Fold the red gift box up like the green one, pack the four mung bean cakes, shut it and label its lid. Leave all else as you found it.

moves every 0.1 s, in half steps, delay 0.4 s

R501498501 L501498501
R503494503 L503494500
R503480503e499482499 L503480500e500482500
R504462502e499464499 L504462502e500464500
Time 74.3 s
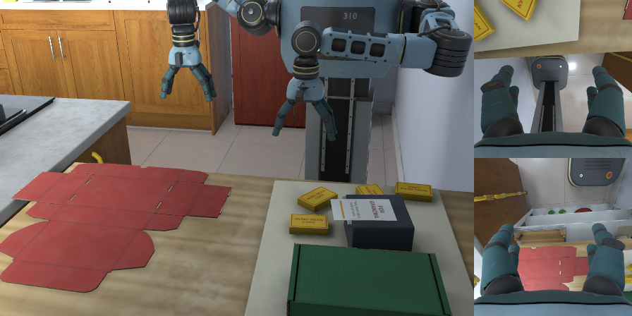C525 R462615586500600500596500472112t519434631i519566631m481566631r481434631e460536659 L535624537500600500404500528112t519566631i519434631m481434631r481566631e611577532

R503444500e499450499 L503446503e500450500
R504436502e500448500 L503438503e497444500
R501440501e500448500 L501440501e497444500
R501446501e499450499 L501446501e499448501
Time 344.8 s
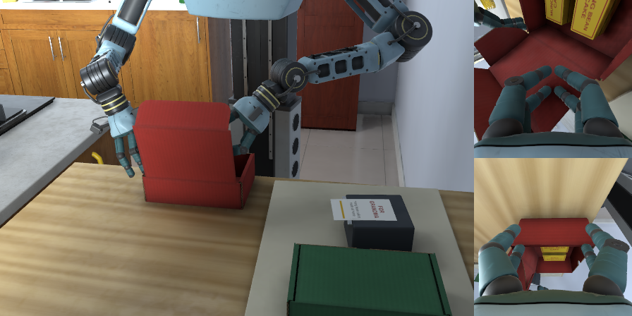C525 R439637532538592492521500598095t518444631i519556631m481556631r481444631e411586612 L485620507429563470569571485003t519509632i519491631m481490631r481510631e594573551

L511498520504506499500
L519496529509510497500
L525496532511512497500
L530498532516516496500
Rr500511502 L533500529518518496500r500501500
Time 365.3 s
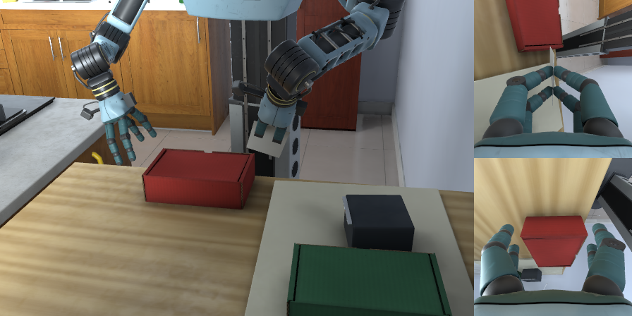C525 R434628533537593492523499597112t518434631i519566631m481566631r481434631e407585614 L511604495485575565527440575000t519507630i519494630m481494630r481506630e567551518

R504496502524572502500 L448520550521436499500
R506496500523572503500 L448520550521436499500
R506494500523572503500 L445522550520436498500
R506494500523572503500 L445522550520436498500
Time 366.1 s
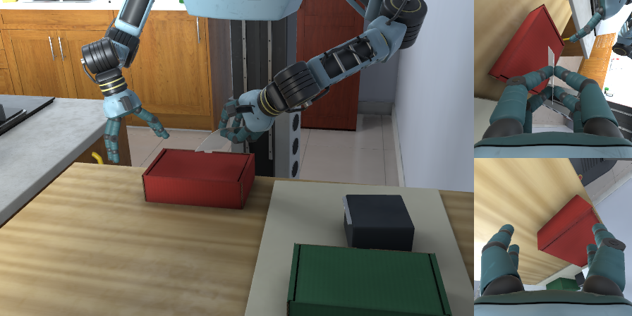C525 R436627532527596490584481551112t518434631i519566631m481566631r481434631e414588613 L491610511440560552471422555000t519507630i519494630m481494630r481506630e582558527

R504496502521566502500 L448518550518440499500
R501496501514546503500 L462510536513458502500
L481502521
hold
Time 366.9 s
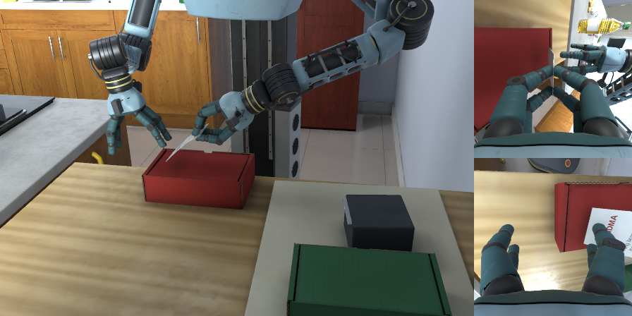C525 R437626532520598496596480479112t518434631i519566631m481566631r481434631e424591609 L475617524418555519447416512000t519507630i519494630m481494630r481506630e589560533

R527508496 L520528498499500499500
R528508498 L521528499499500496500
R527508496 L520528498
R527508496 L518526499499500496500
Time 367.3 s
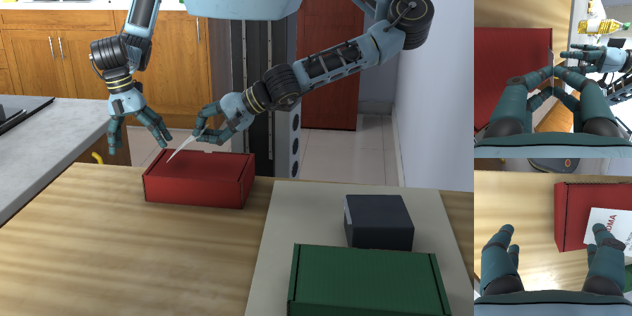C525 R437626532520598495596480479112t518434631i519566631m481566631r481434631e424591609 L475618524418554519447416512000t519507630i519494630m481494630r481506630e589561534

R527508496 L516526499499500493500
R527508496 L513526499497500489500
R526508498 L508526500496502484500
R526510498 L507524502495502480500
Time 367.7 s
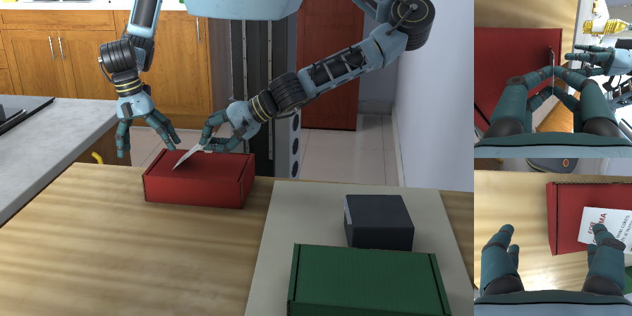C525 R443628531520598496596480479112t518434631i519566631m481566631r481434631e426591608 L479623523419556518445417512000t519507630i519494630m481494630r481506630e590561535

R521516499499502499500 L503520503494500473500
R516526499 L498514504492500466500
R508534500 L494508503491500462500
R503540503500500500500 L494506503490500457500e458494468
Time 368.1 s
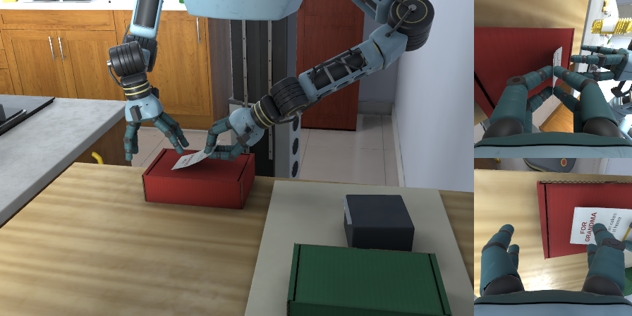C525 R447629530520598496596480479112t518434631i519566631m481566631r481434631e428591607 L481628523423562518440421514000t519507630i519494630m481494630r481506630e590562535

R500536503 L493506501490500455500
R498532504 L493506501490498457500
R500530503 L496504501491498467500
R500528503 L499502501493500479500
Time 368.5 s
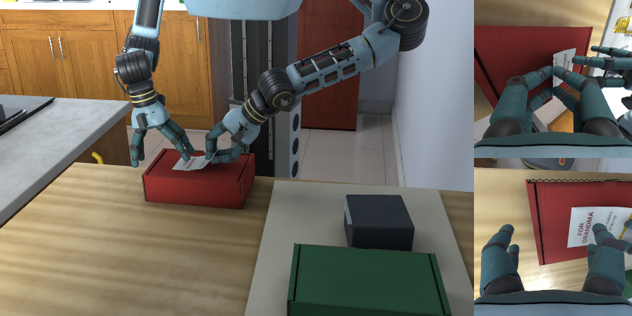C525 R450633529520598495596479479112t518434631i519566631m481566631r481434631e430592607 L482631523435575516427433517000t519507630i519494630m481494630r481506630e586561531

R501524504 L500500500497500489500
Rm500496502
R504518502i500495502m500494502
Ri500493503m500492503
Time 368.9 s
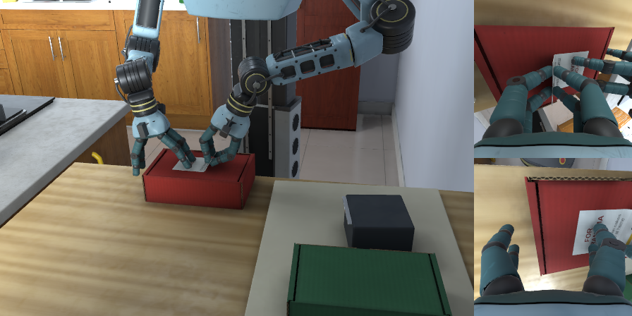C525 R450639529521598495595479479112t518434631i519567630m481568630r481434631e431592608 L481632523456589510413455520000t519507630i519495630m481494630r481506630e578561526

Rm500491504
Ri500491504m500490504 Lt500495498i500507497m500507497r500491496
Rm500489504 L499500501t500498499i500502499m500502499r500497499
Ri500490505m500488505 L497500500t500501500i500499500m500499500r500501500
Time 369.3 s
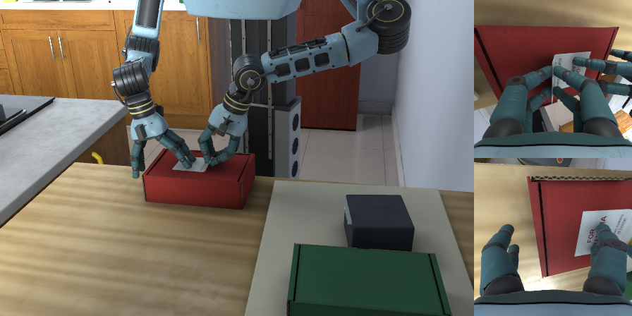C525 R450640529524597493595476479112t518434631i519571629m481572629r481434631e430592609 L481632523460591509411459520000t519507630i519495630m481494630r481506630e576561525

Ri500489505m500487505 L496500501t500503500i500497500m500497500r500503500
Rm500487505 L496498501t500505500i500495500m500495500r500505500
Ri500489504m500487505 L496498501500494497500i500496500
Ri500488504m500486505 L500498500499486496500m500496500
L501498501499478493500m500497500e502528517
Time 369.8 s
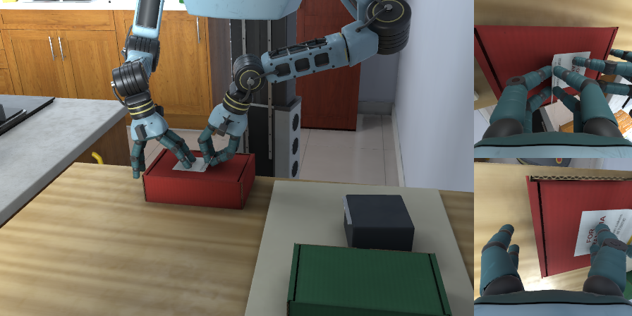C525 R450640529524597493595475479112t518434631i519570630m481570629r481434631e430592608 L481632523460591509411459520000t519507630i519493630m481493630r481506631e576561525

Ri500488504m500485505 L508498500499472493500e507568551
Ri500487504m500485506 L517498498499476490500e510566554
Rm500485506 L526498495499486490500m500499500e512538536
Rm500484506 L530496494499498493500
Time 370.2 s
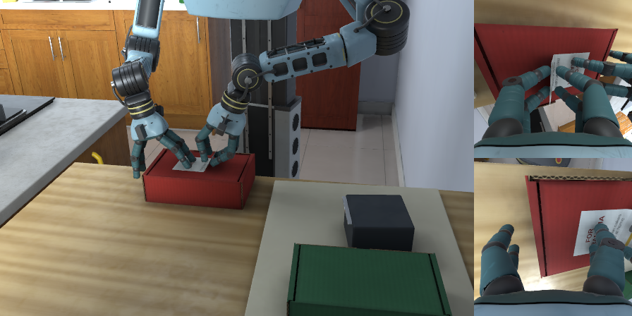C525 R450640529525597494594475479112t518434631i519569630m481569630r481434631e430592608 L480632523461592509410460518006t519511630i519489630m481490630r481510631e575561525

Ri500486505m500483506 L534494492500506494500m500501499
Rm500481506 L536490491500512497500
Ri500483506m500478507 L537486492501512499500
Ri500481507m500476508 L540476492501510499500
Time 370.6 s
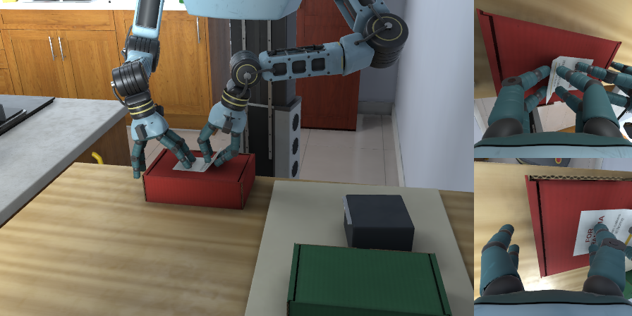C525 R450640529525597493594474479112t518434631i519568630m481569630r481434631e430592608 L482632523465594502407465505007t519512630i519489630m481487631r481511631e576571532

Ri500479507m500475508 L541466494
Ri500478507m500473508 L536446494
Ri500477507m500472508 L527432496m500501498
Ri500476507m500470508 L517440498m500503497
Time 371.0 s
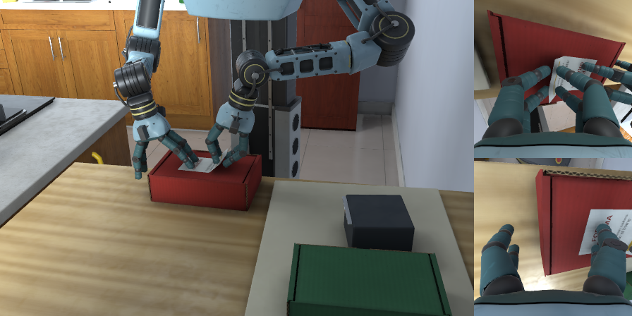C525 R451641529524597494595475480112t518434631i519571629m481573628r481434631e431592608 L487632521467594503406467509007t519512630i519489630m481489631r481511631e580569533

Ri500474508m500468509 Lm500504496
Rm500470508 L503488500i500499500m500501498r500501500
Ri500477506m500470507 Lt500501500i500498500m500499500r500502500
Lt500502501m500498502
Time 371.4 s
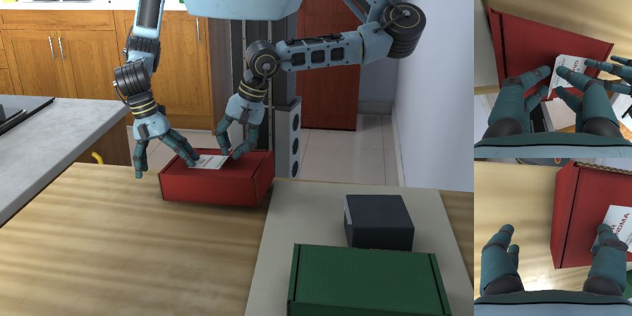C525 R451640529525597493595474480112t518434631i519572629m481574628r481434631e431592608 L493625520467594504406467511007t519512630i519489630m481485633r481511631e585564533

Rm500471507 Lm500498502
Ri500477506m500471507
Rm500470507 L496502498r500501500
L492502497i500499500m500499500
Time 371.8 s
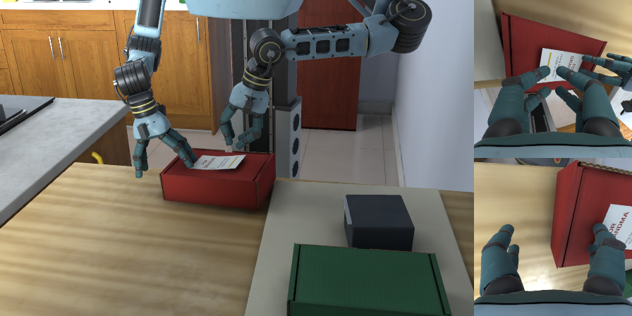C525 R451640529525597493594474480112t518434631i519567631m481568630r481434631e431592608 L495620520468594504406467511008t519512630i519488630m481489629r481512631e586562532

L492502497
Rm500470507
hold
hold
R491496505t500507500i500482502m500478503r500507499 L530498479499506499500t500508500i500492500m500493500r500508500
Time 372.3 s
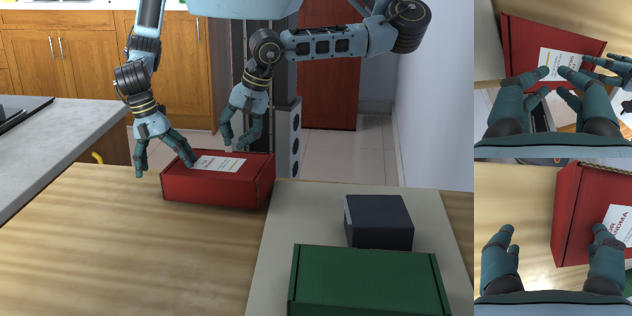C525 R452639529525596493594474480112t518434631i519566631m481567630r481434631e431592608 L494620520468595505406467511011t519514631i519487631m481486631r481514631e586563532

R491472505t500513500i500485501m500483501r500512500 L563494459499512499500t500519500i500481500m500481500r500520500
R494456503t500512500i500488500m500487500e505496487 L587492447499518499500t500525500i500475500m500475500r500525500
R503450503t500512500i500492499m500491499r500511500e509494486 L595490446499520499500i500480500r500520500
R511458503501502504500t500512500i500492499m500491499r500511500 L596490447499520499500
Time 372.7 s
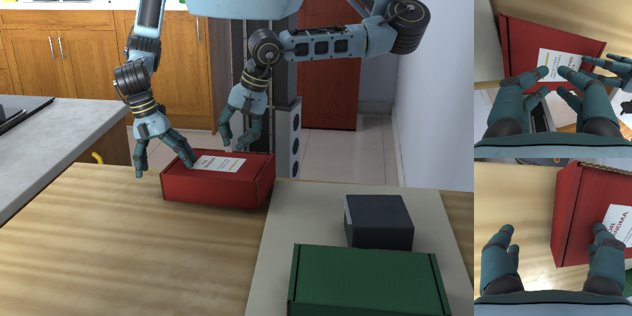C525 R451639529525597493594474480112t518435631i519566631m481567631r481434631e430592608 L494620520468595505406467511012t519514631i519486631m481486631r481514631e585563532

R518474505501504501500t500512500i500490499m500490499r500511499 L595488448499518499500
R520486503501506501500t500512500i500490500m500489500r500511500 L576492458500516497500
R517490503501506501500t500512500i500489500m500488500r500511500 L554494467500512497500
R516492502500506500500t500512500i500488500m500488500r500512500 L530498482
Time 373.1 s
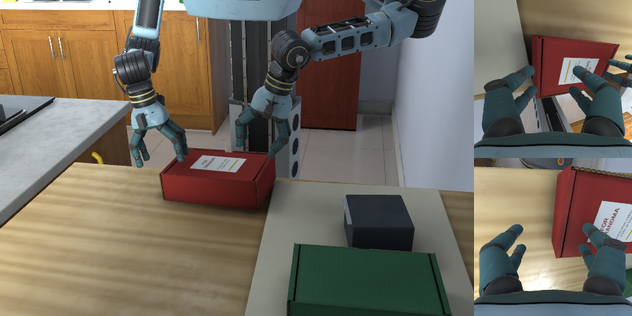C525 R450632529521598495595479479084t518450631i519550632m481550632r481447631e431592607 L509619510469595507408468522059t519538631i519463631m481463631r481537631e594555535

R517490500t500512500i500489500m500488500r500512500
R518490502500504500500t500512500i500488500m500488500r500512500
R520490503500506500500t500511500i500488500m500488500r500512500
R520490503t500505500i500488500m500489500r500512500
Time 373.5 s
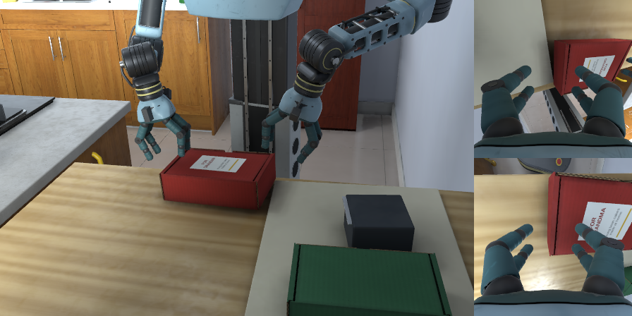C525 R454630529520598495595480476061t518463631i519541631m481540631r481458631e433592606 L521618503470595510410469530064t519540631i519460631m481460631r481540631e600547537

R520492503500506500500t500503500i500494500m500494500r500505500
R520492500i500495500m500496500r500506500
R518492502500504500500t500503499i500496499m500496499r500504499
Rt500507498i500491497m500491497r500509497
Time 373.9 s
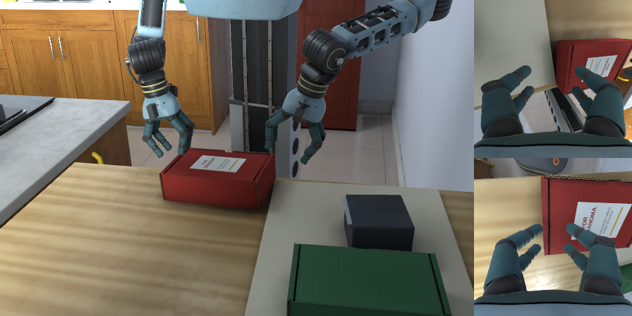C525 R458628529520598494594480472031t518479631i519526632m481524631r481473631e435592606 L523618502471595510410469530064t519540631i519460631m481460631r481540631e601546538

R506496503t500501500i500499500m500499500r500502500
Rt500498501m500502501
Rm500504501
hold
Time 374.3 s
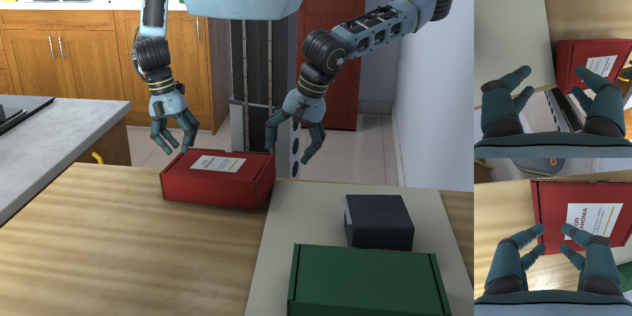C525 R461627529519598494593480470023t518481631i519520631m481519631r481479631e437592605 L523618502471595510410469530064t519540631i519460631m481460631r481540631e601547538

hold
hold
L501498504
L503496506
hold
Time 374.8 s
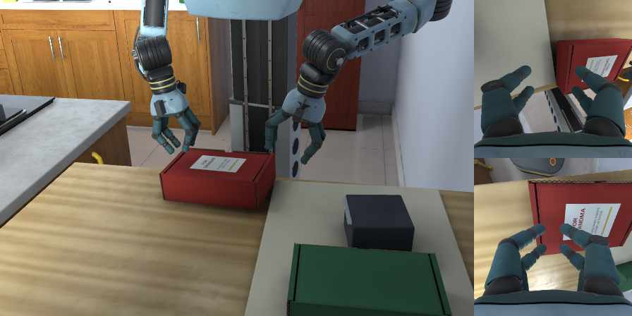C525 R462626529519598494593480469021t518481631i519518631m481519631r481481631e437592605 L523618502471595510410469530064t519540631i519460631m481460631r481540631e601547537

hold
hold
hold
R499498501e469494494
Re431482486
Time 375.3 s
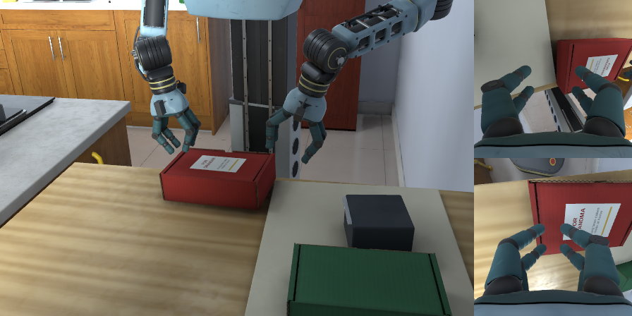C525 R462626529519598494593480469021t518481631i519518631m481519631r481481631e437592605 L524618502471595510410469530064t519540631i519460631m481460631r481540631e601546538

Re403468479
Re397454474
Re400444471
Re407434467
Re416426464
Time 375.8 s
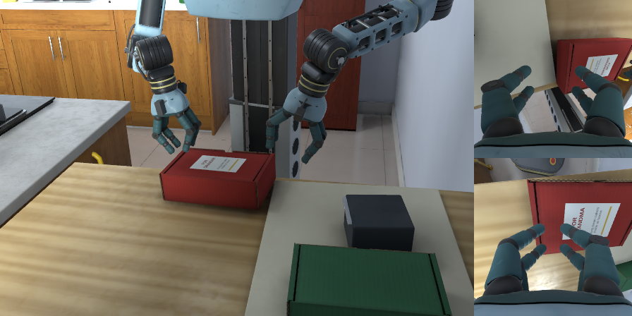C525 R462626528519598493593480470022t518481631i519518631m481519631r481481631e432591604 L524618502471595510410469530064t519540631i519460631m481460631r481540631e601546538

R498500504501502499500e436428465
R508502503501502501500e470450468
R518504502503500506500e501474472
R527504502503500509500
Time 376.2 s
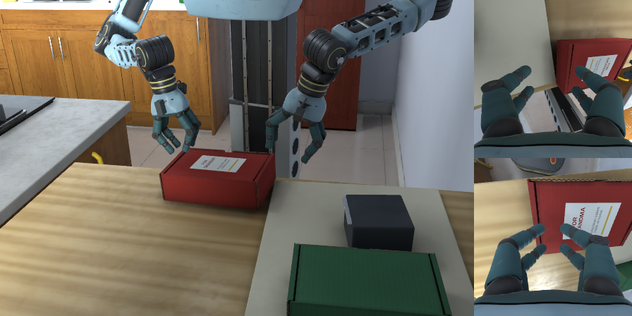C525 R462626528519598493593480470022t518481631i519519631m481519631r481481631e415582599 L523618502471595510410469530064t519540631i519460631m481460631r481540631e601546538

R530502502504500510500
R528502501504500510500
R528502501504500510500
R530504499503500511500
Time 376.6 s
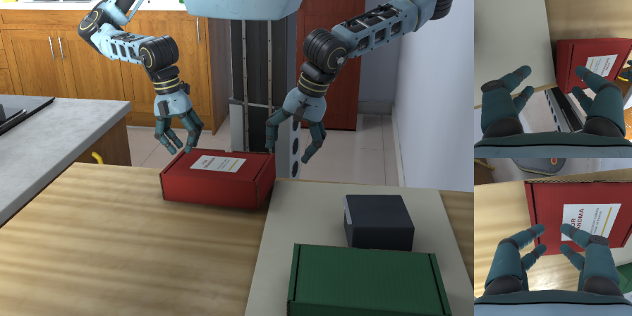C525 R463627528517598494593482469022t518481631i519519631m481519631r481481631e408572593 L523618502471595510410469530064t519540631i519460631m481460631r481540631e601546538

R530504499503500511500
R528504501501500510500
R528502501503500509500
R530502502504500510500
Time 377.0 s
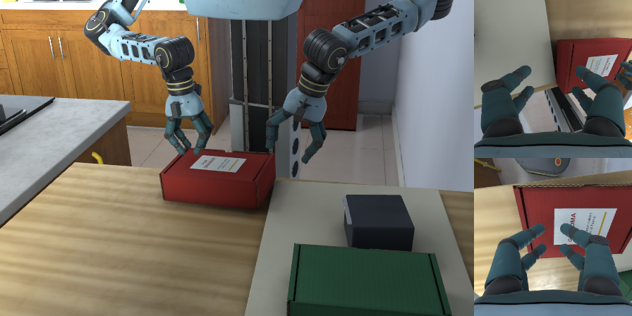C525 R469627528510599497594489468022t518481631i519519631m481519631r481481631e413572589 L524618502471595510410469530064t519540631i519460631m481460631r481540631e601546538

R528506501503500509500
R517512500501500507500
R507520502
R501528504
